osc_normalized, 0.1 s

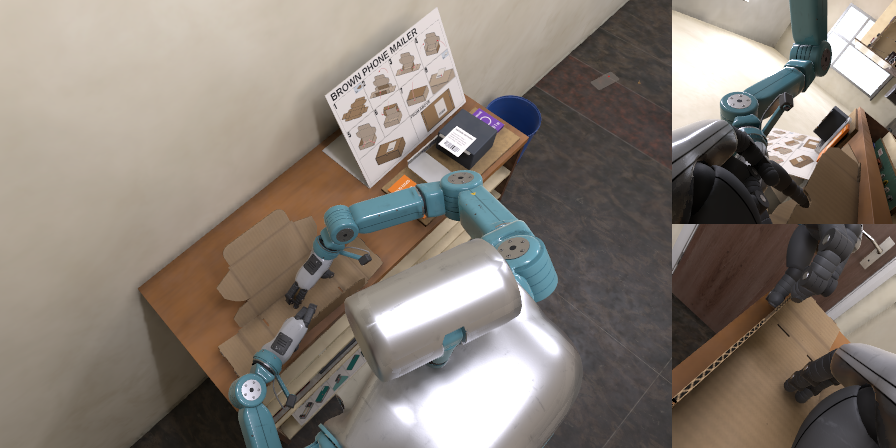R 417 -29 14, 5 3 -100, 5 100 4, 96, tips 15 -12 123, 21 106 124, 4 106 125. L 351 39 60, 24 -63 -74, -13 73 -67, 29, tips 16 -16 107, 16 -78 108, 6 -44 74. Base. Camera -9 198 1223, 38 -29 -88, -69 -72 -6

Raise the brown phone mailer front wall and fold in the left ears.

[0.000, 0.000, 0.000, 0.000, 0.000, 0.000, -1.00, 0.000, 0.000, 0.000, 0.000, 0.000, 0.000, 0.000, 0.000, 0.000, 0.030, -0.003, -0.015, 0.041, -0.055, -0.071, 0.40, 0.000, 0.000, 0.000, 0.000, 0.000, 0.000, 0.000, 0.000, 0.000, 0.000, 0.000, 0.000]
